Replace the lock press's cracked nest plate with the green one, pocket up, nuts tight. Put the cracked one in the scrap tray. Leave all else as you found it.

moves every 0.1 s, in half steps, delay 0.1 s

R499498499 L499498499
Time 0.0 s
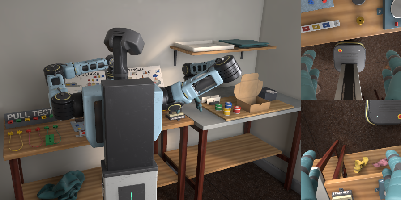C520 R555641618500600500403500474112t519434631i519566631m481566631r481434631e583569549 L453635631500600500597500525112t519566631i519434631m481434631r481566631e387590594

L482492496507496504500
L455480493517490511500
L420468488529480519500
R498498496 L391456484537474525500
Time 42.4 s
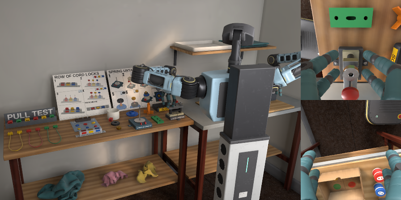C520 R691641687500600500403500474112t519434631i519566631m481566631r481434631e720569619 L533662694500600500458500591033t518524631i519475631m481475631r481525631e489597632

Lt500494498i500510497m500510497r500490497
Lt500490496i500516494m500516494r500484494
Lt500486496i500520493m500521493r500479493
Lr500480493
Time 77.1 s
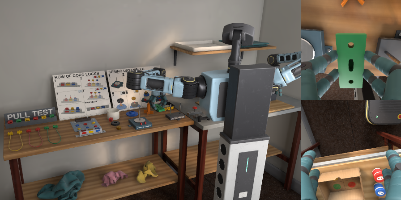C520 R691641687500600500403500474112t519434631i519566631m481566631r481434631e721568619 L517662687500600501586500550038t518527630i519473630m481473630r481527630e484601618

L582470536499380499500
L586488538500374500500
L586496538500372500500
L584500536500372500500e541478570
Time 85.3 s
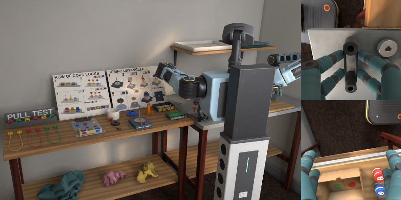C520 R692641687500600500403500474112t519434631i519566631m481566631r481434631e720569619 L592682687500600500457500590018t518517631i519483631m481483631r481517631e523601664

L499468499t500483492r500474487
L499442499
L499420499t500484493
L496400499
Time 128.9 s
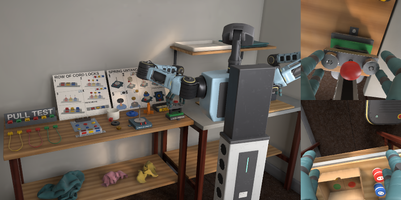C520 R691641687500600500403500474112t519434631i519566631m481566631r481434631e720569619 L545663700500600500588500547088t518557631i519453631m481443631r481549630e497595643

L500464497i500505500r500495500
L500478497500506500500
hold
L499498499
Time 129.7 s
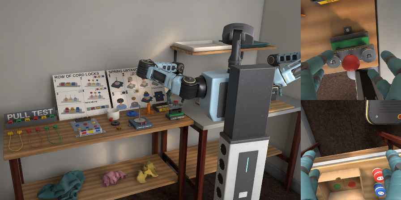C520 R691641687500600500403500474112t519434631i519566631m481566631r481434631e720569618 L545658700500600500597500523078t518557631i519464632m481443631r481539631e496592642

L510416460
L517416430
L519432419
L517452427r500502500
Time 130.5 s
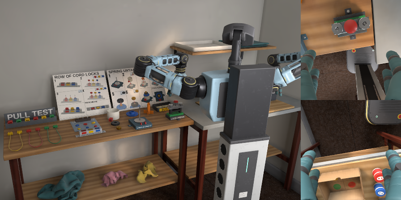C520 R691641687500600500403500474112t519434631i519566631m481566631r481434631e721569619 L549640686500600501597500523112t518566631i519434631m481434631r481566631e493587634

hold
hold
hold
hold
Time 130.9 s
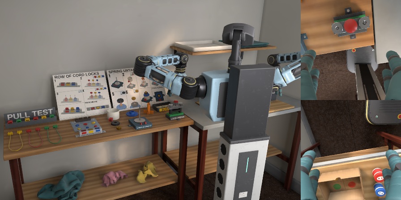C520 R691641687500600500403500474112t519434631i519566631m481566631r481434631e720569619 L549640686500600500597500523112t518566631i519434631m481434631r481566631e493587633

hold
hold
hold
hold
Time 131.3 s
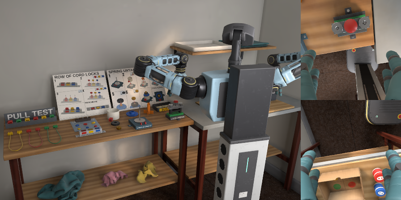C520 R691641687500600500403500474112t519434631i519566631m481566631r481434631e720569619 L549640686500600500597500523112t518566631i519434631m481434631r481566631e493587634

done
